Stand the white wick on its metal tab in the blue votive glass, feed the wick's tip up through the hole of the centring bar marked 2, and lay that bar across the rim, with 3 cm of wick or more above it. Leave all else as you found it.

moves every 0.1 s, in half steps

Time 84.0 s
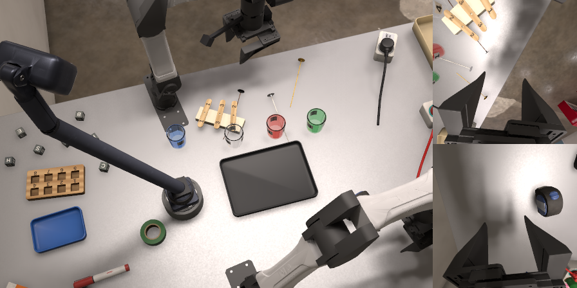C564 R581798331500600500461500592075 L495792454500600500461500592075

R500500500500500500460 L500500500500500500460
R493500507502500502460 L502502500498504500460
R482498519506502503460 L506504497498510498460
R463496537515506508481 L509508493496520497500
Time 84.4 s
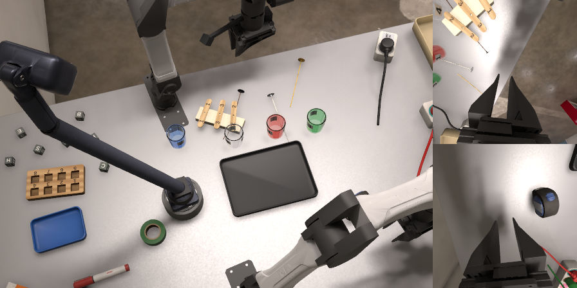C564 R578798333498600503462497592030 L495792454501600499465501594022

R443490558524510515500 L513512490493528495500
R428484568529512520500 L515516488491534495500
R426482568529512520500 L516518486489538493500
R422482569529512522500 L516518486489540493500
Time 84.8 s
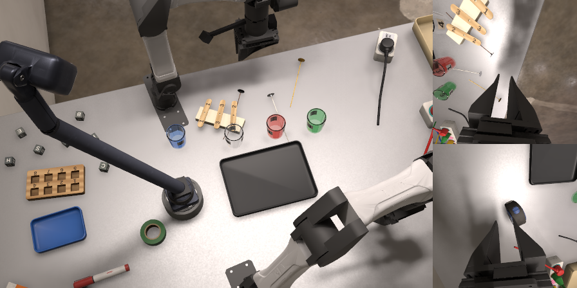C564 R565795346485596522472474592030 L498795451505600492488508599022

R421482569528512525500 L516518486491540491500
R422480565526512527500 L516518486491538491500
R427476558524512527500 L516518484491536491500
R429472554522510529500 L518516483491538491500
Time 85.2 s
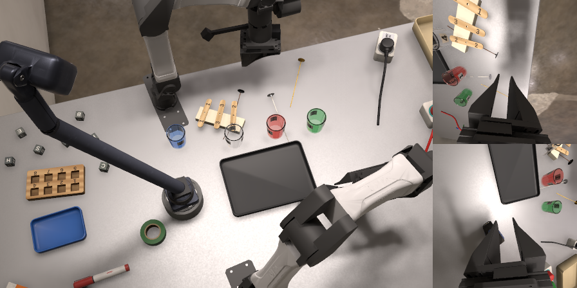C564 R550791359470587540486455588030 L502798449508599485514514598022

R428470552520510532500 L518516483493540491500
R439474542516508526500 L520518483492540489500
R456480530511504519500 L520518483490538489500
R476488517507502509500 L518518483490538489500
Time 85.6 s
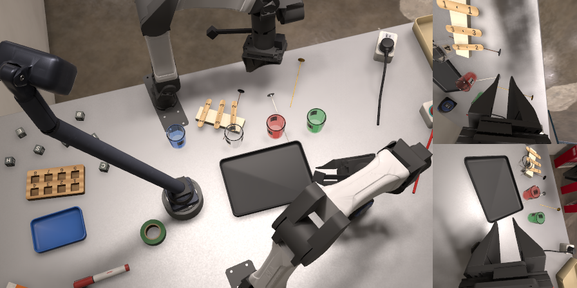C564 R539787366458577549498446584030 L506801446510597477541517590022

R489494508 L518516483492536489500
L518516481492536487500
L520516481492538487500
L520518481492538487500
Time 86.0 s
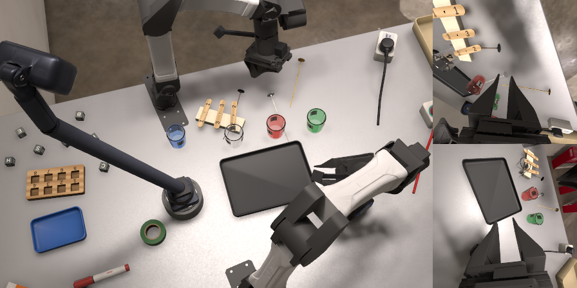C564 R538787366458576549499445584030 L509804442512594469563516576022

L518516483492536487500
L518516483492536485500
L517516479494536485500
L519518477494536483500
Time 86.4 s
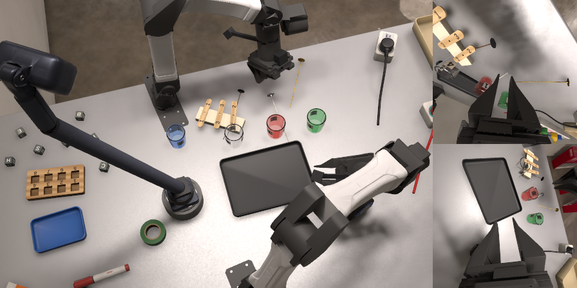C564 R538787366458576549499445584030 L513807439514592462581511557022

L519516477492538483500
L519516479492536483500
L519514479494534483500
L514512482494528487500
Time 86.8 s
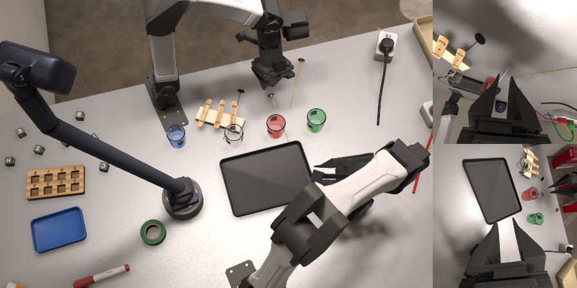C564 R538787366458576549499445584030 L517809435515588455593503536022

L510508487497520490500
L507506491497512494500
hold
hold
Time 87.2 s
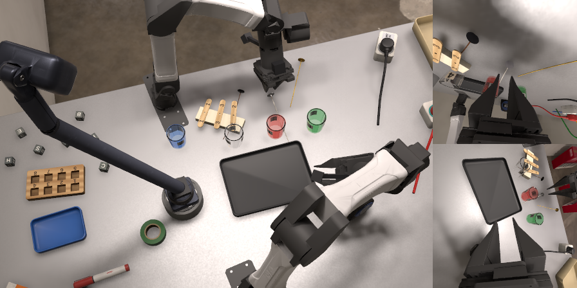C564 R538787366458576549499445584030 L518810434515587452595500530022

L499502496500502500500
hold
hold
hold
L503510492500502498500
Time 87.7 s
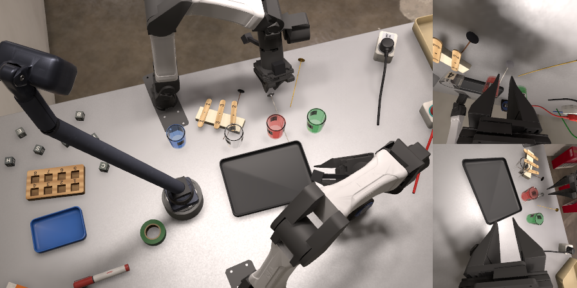C564 R538787366458576549499445584030 L518810434515587452596500529022

L508520483499504496500
L512530472499504494500
L516534470499504494500
L511532474
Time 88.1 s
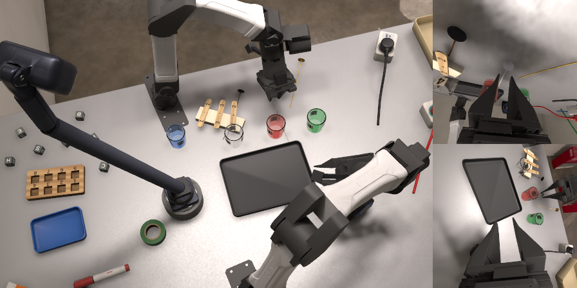C564 R538787366458576549499445584030 L521815429517586452596496527022

L506528485
L501522492
L499516496
hold
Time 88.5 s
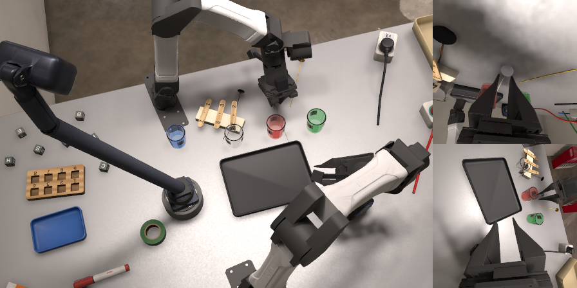C564 R538787366458576549499445584030 L522819427517586452596496527022

hold
hold
L498504498500500500484
hold
hold
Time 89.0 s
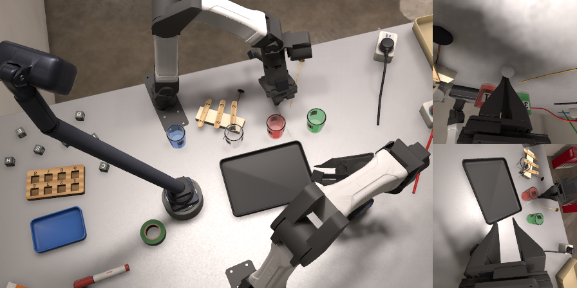C564 R538787366458576549499445584030 L522819427518586452596494527002

L494504499500500502497
hold
L492504497501500504506
hold
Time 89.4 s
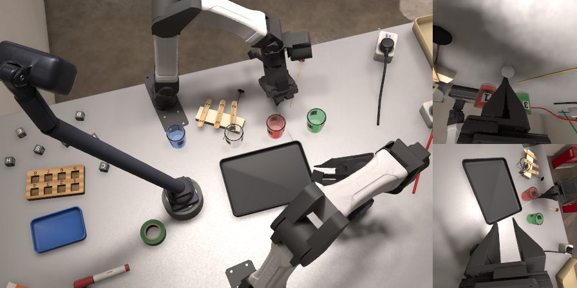C564 R538787366458576549499445584030 L522819427518586452596495527002

hold
L494504499500500502497
hold
L494504499501502504506
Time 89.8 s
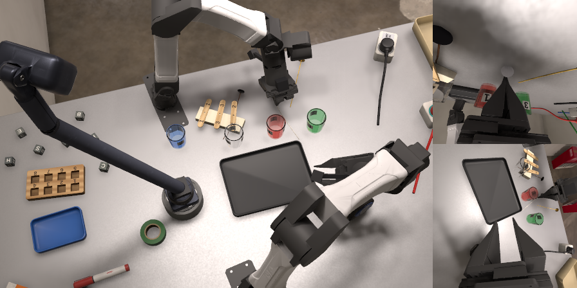C564 R538787366458576549499445584030 L522819427519586452596494527000

hold
hold
L498502498500500502497
L498502498500500502510
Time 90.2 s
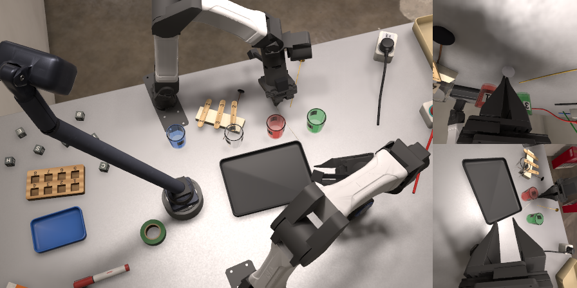C564 R538787366458576549499445584030 L522819427518586452596495526000

hold
hold
hold
L504502501502500498494
hold
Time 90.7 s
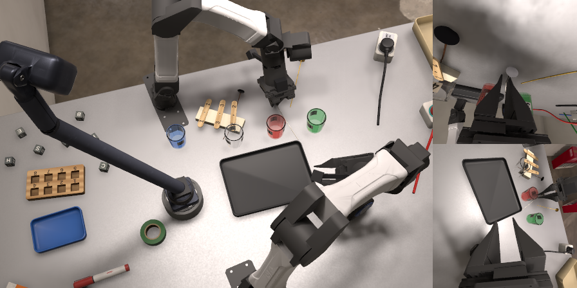C564 R538787366458576549499445584030 L521819427517586452596496527002

hold
L500504500500500500497
hold
L500502498500502500506
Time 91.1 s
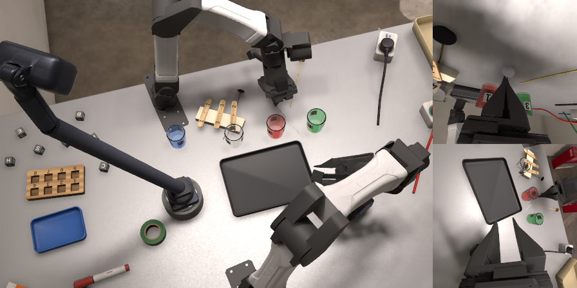C564 R538787366458576549499445584030 L522819427517586452596496527000

hold
hold
L502502500502500500497
hold
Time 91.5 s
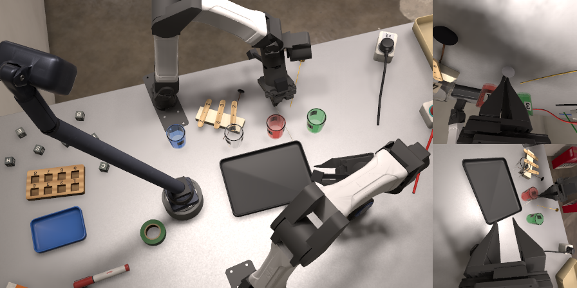C564 R538787366458576549499445584030 L521819427517586452596496526000

L502504500500500500506
L502502500
hold
L504502497500502498497
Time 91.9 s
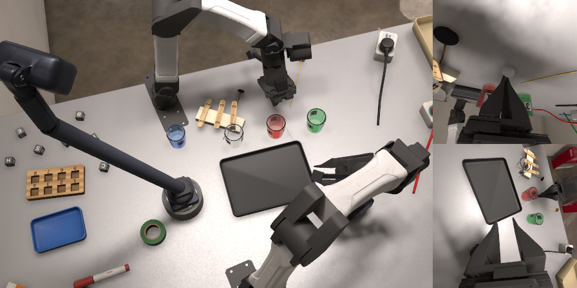C564 R538787366458576549499445584030 L521819427517586452596496527002

L504502497500500498510
hold
hold
hold
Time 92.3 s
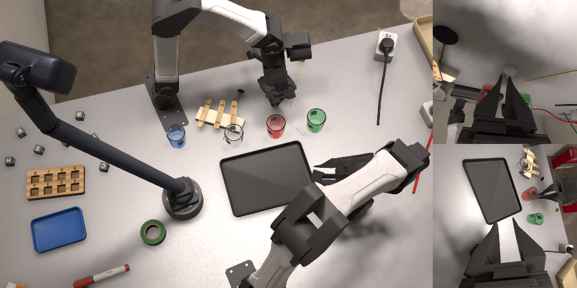C564 R538787366458576549499445584030 L521819427517586452596496527012

L502504500500502500494
hold
hold
hold
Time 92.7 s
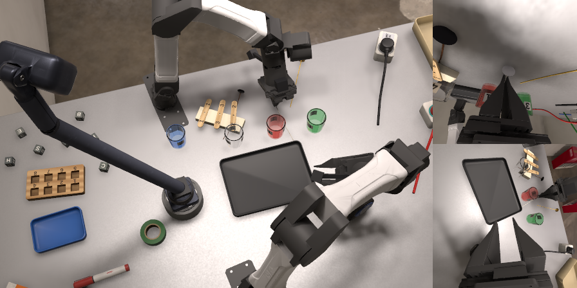C564 R538787366458576549499445584030 L522819427517586452596496526002

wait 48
L500502500500500500510
hold
hold
hold
hold
hold
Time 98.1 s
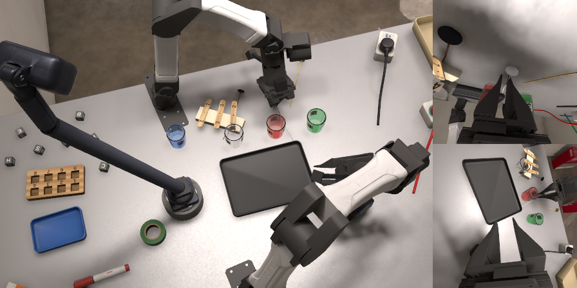C564 R538787366458576549499445584030 L520819427515586451596498527012

L508502503501500496494
hold
hold
hold
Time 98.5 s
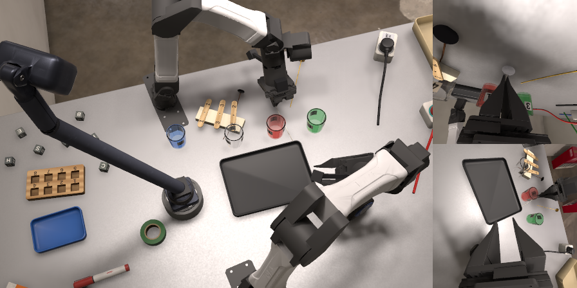C564 R538787366458576549499445584030 L521819427517586451596497527002

hold
hold
hold
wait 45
L502504502502500498510
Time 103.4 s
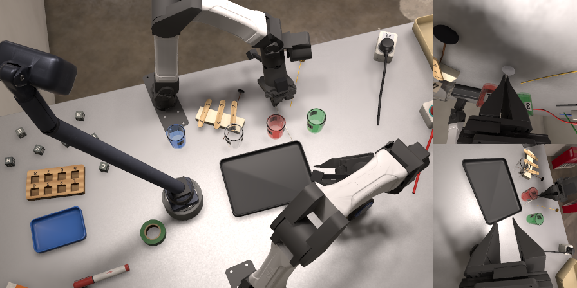C564 R538787366458576549499445584030 L521819427517586451596497527004

hold
hold
hold
L510502503503502496494
hold
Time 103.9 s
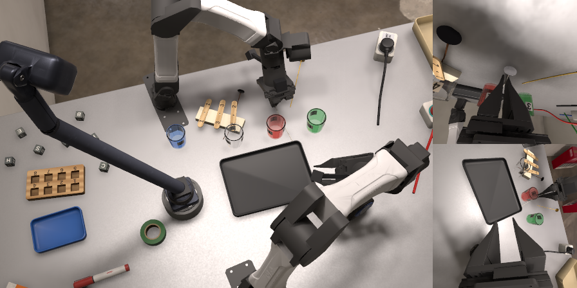C564 R538787366458576549499445584030 L521819427516586451596497526002

L509502505
hold
hold
hold
hold
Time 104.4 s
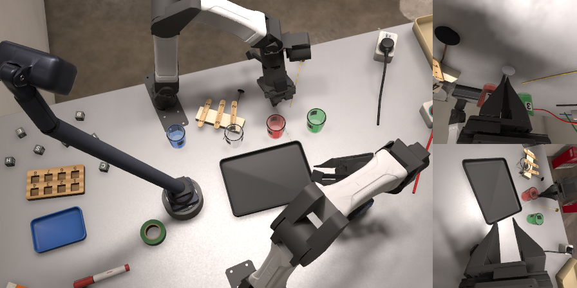C564 R538787366458576549499445584030 L521819427517586451596496526002

hold
hold
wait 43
L507494505496500497500
L509482509489500495500
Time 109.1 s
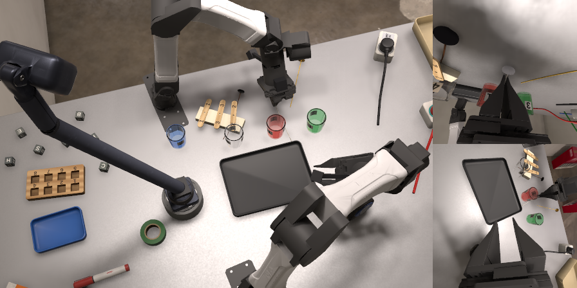C564 R538787366458576549499445584030 L521818427517585450596496526002

L511464509483500494500
L513448506477500491500
L510430499468500488500
L505418489464500489500
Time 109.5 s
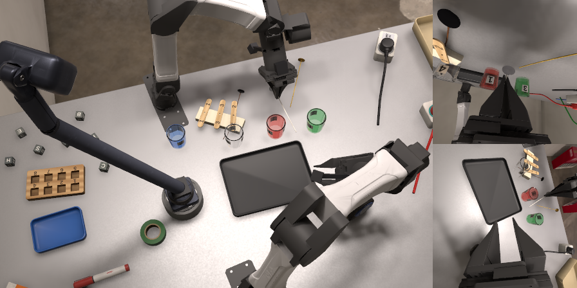C564 R538787366458576549499445584030 L523808428522573436596496527002

L494416473462502489500
L484426456464506489500
L473432435464508491500
L468436424464508491500
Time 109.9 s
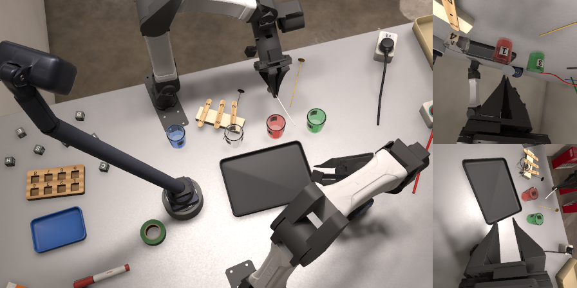C564 R538787366458576549499445584030 L520793418523554419597496525002

L463444416464510491500
R496498503500500502504 L462452412464510491500
R489494506503500506500 L462458410464510491500
R481488511505502509500 L461460408462512491500
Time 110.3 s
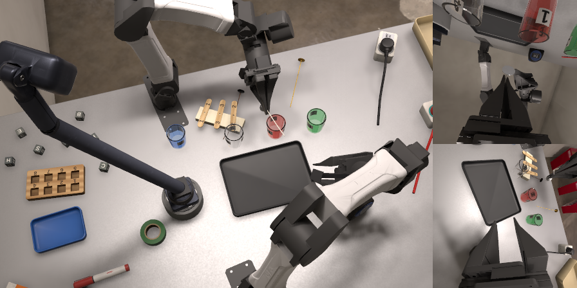C564 R537786367457575550500444583034 L513784401520531407598494520002

R466480515508502517500 L462466410464512491500
R450470519509504525500 L463472416467512492500
R440462520510504533500 L465478434473512496500
R438458520511504535500 L470484454479510497500
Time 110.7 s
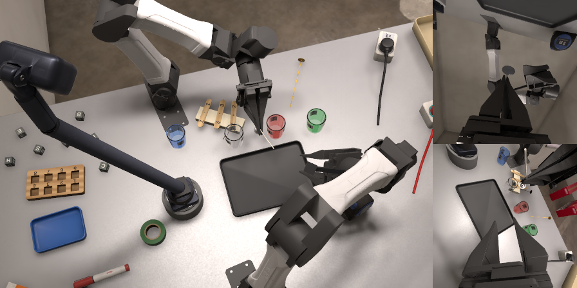C564 R528780371445563556513441579034 L507779386515511402599494515002

R442460516511504535500 L478490475
R447460511508504533500 L487496490496504499500
R450460507508502531500
R456462506508502527500
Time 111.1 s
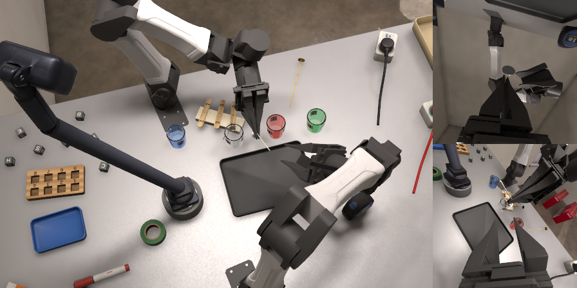C564 R517773373435546560528441575034 L505778384514507401599493513002

R466470505505500522500
R476480501502500516500
R486488500501500510500
hold
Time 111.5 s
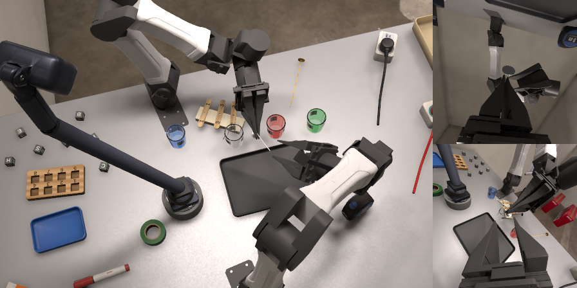C564 R514769374431538561534443575034 L505778384514507401599493513002

hold
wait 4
R493500505506498503486
R487500510511496507500
R480502517517494510500
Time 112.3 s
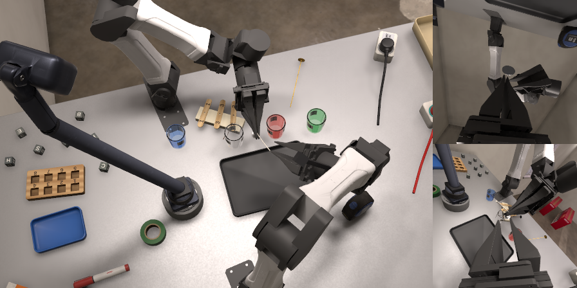C564 R512769375429534562534440572020 L505778384514507401599493513002

R477504521520492511500
R474502518515492510500
R477498511509496507500
R480498505
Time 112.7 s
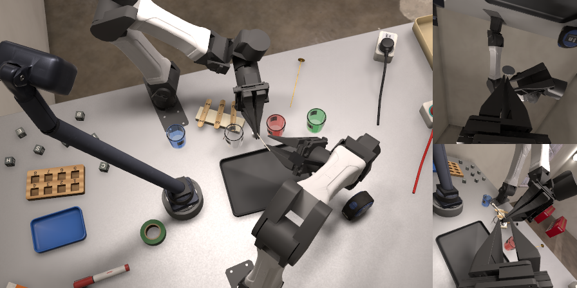C564 R508769379426524562535435567020 L505778384514507401599493513002

R486498500501498504500
hold
hold
hold
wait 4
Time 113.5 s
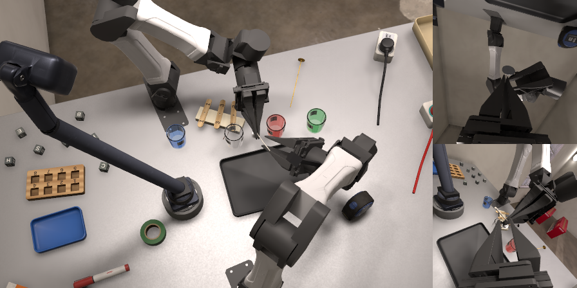C564 R507769378425523562536436568020 L505778384514507401599493513002

R494494499502500500492
R490492499
R488492500
R490494501
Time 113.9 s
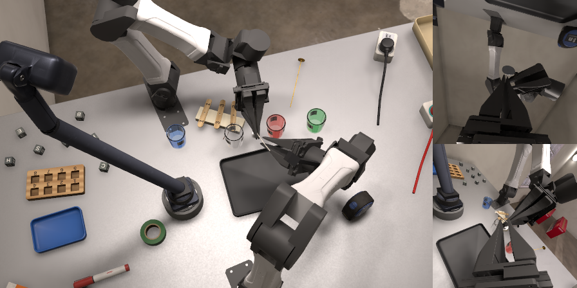C564 R506769379425523562536435567012 L505778384514507401599493513002

R492496499
hold
hold
hold
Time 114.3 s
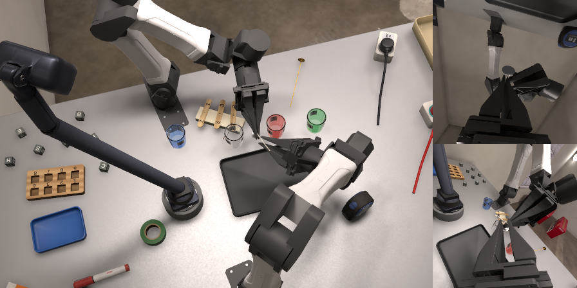C564 R505768379425523562536435567012 L505778384514507401599493513002

R498498498500498500494
hold
hold
R500498502500500500497
